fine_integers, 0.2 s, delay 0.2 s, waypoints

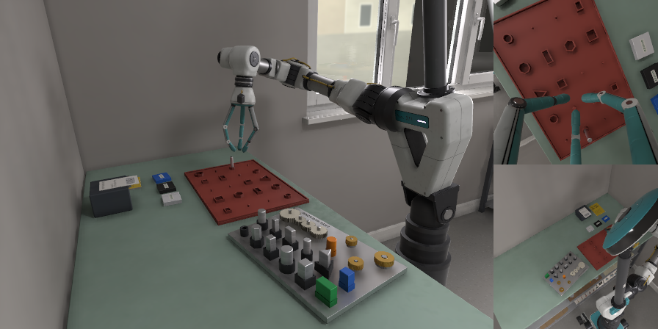R 511 -330 970, 15 5 -99, 62 -79 5, 24, tips 0 -18 199, 16 9 199, -16 9 199. Base. Camera 806 703 1301, -28 -90 -34, -95 31 -5
51133,-32974,96956,-29580,-10283,-2483,2369,0,-1806,19926,1579,916,19925,-1585,940,19928,0,0,0

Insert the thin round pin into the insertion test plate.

50910,-45079,95642,-30879,-5458,-108,2361,0,-1831,19906,1601,937,19933,-1607,962,19936,15,-68,-1
